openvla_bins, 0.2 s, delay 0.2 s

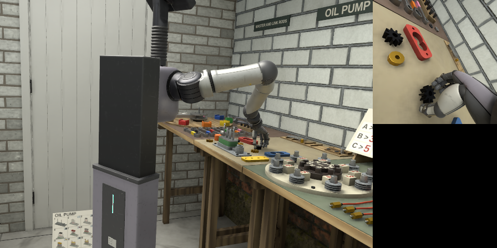R 353 107 1565, -1 99 11, 72 -7 69, 46, tips 13 10 105, 17 69 105, 3 69 105, -11 69 102. Base. Camera 1203, 6 -99 -16

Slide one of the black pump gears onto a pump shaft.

128 128 128 128 128 128 112 128 134 128 128 121 128 128 122 128 128 122 128 128 128 128
